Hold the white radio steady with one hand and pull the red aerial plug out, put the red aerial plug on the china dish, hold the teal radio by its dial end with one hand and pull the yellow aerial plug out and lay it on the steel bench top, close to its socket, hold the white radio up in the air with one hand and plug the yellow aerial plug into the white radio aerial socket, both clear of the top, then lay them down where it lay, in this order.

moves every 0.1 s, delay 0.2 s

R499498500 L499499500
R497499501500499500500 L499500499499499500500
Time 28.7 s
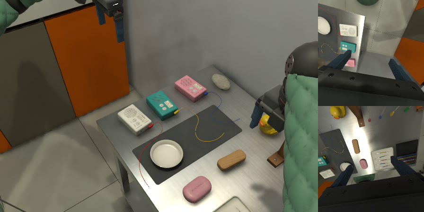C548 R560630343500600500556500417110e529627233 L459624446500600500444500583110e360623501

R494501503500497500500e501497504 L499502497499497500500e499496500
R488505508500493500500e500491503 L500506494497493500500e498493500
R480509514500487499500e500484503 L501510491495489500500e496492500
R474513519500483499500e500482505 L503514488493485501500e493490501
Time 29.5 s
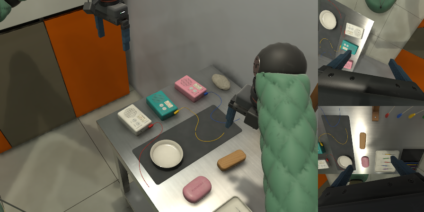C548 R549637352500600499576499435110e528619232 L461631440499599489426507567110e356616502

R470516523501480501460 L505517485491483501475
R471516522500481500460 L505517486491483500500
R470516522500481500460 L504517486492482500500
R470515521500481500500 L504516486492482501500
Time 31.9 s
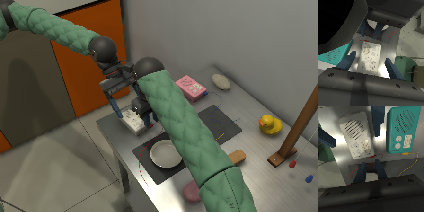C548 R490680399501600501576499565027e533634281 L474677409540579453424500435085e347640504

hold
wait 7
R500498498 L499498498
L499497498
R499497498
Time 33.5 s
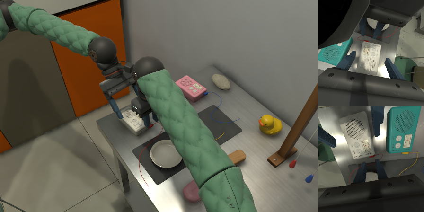C548 R490679398501600501576499565027e533633280 L474677409540579453424500435085e347640504

R500508500 L500511499
R501513501499500501500 L500519499
R501515501 L500524499
R500512501 L501524499
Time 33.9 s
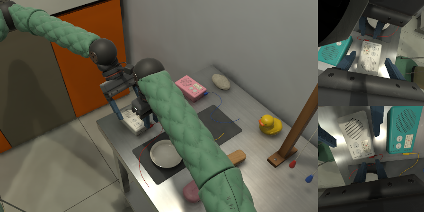C548 R490681399501600501576499565027e533635281 L474680409540579453424500435085e347641504

R499508500 L500517498
R499504500 L500508498
Re500502501
L500500499
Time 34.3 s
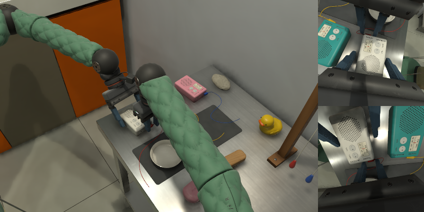C548 R490687399500600500576500565027e533638281 L474689409540579453424500435085e347646503

hold
R500499499500499501500
R500499499500499501473 L500498499501500500460
R500499499500500500500 L500498499501500500460
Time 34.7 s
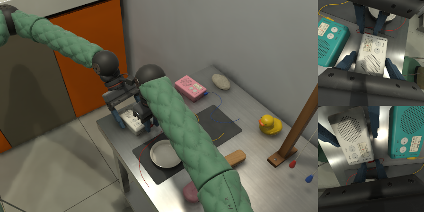C548 R490687400500600500576500565027e533637281 L474690409540579453424500435085e347646503

L500498498500500500460
L500498499500500500490
L500498499500500500490
R500499498 L500499499500499499490
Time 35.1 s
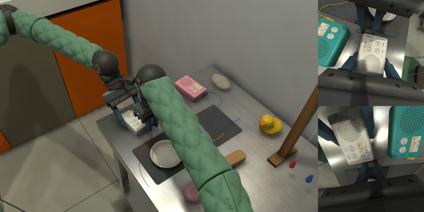C548 R491687400500600500576501566017e533637281 L474690409540579453424500435070e347646503

R500499497
R502499495 L500498499500500500500
R505499492 L500498499
R508499490
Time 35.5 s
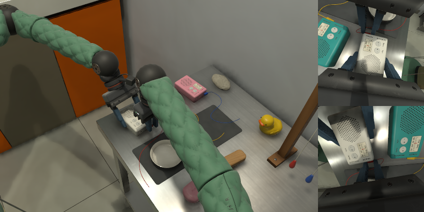C548 R491687399500600500576500565017e533638281 L474690409540579454424500435070e347646503

R508499490
R506498493
R502498496
hold
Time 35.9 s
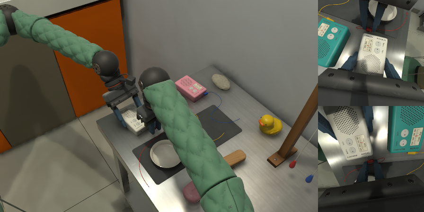C548 R493688396500600500575501566017e533638278 L475690409540579454424500435070e347646503

hold
R500498499 L499499499500500500515
R501492496
R503485490 L500498499
R508480476e502491476 L500497498
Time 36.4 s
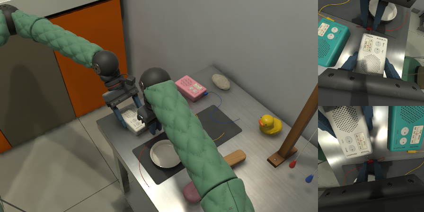C548 R494687396500600499576501566017e533638277 L474690409540579454424500435070e347646503

R513481461501500500500e501492461 L500494498
R516489453e500498450 L500482498
R516498452e498502450 L501470499
R512504465500500499500 L506468501500501499500e507489501
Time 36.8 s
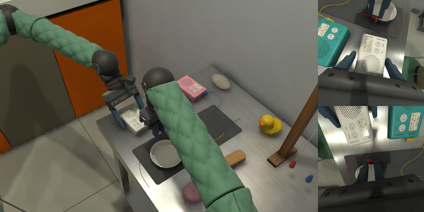C548 R496681387500600500575500566017e534634267 L474689409540579453424500435085e347646503

R508503479 L514472504499502499500e514492499
R503503491 L529483508497504498500e523499497
R500503497 L542493511496506498500
L550498514496507497500
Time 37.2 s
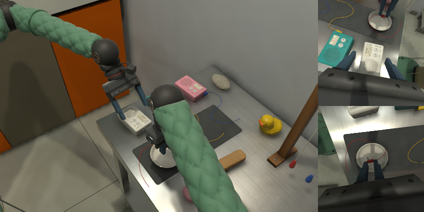C548 R501681373501600501575499566017e532634251 L477678410540578453423501436085e349641503

L549498513496506497500
R499498499 L540498510497505497500
L528497507498504497500
L515497504
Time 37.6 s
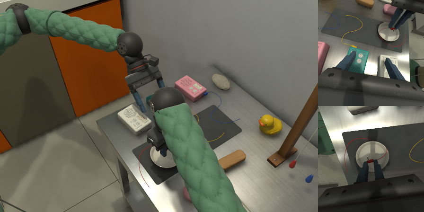C548 R502683372501600501576499566017e532634250 L496676415538574445418499443085e362645500

L506498502
hold
L500499499500500500500
hold
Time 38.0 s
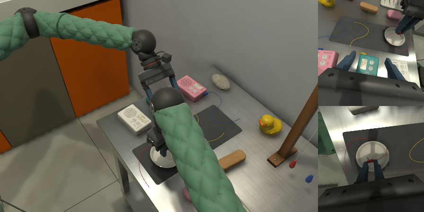C548 R502682372501600501575499566017e532634250 L504676417538572442416500446085e368647499

hold
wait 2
L498498500
R499499501
L498498500
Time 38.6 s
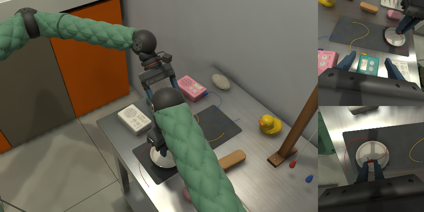C548 R502682372501600501576499566017e532634250 L505676417537572442416500446085e368647499

hold
L499499500
hold
R499500500
R499502500
R499507500
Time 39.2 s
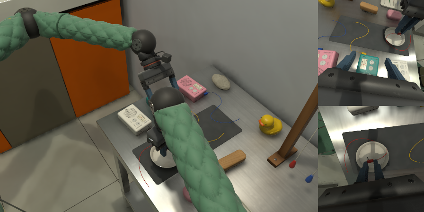C548 R502683372501600501576499566017e532634250 L504676417538572442416500446085e368647499

R500512499
R500514499
R500512499
R499507500
